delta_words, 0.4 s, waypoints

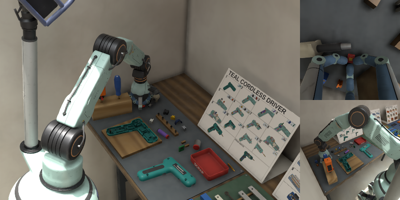R -45 1262 1657, 0 100 1, -87 0 -49, 12, tips 0 -15 133, 13 9 132, -9 5 130. Base. Camera 1263, 0 59 80, 100 0 0

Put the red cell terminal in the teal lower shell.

R up 6 close 12t500504498i497495498m500500500 B500500500
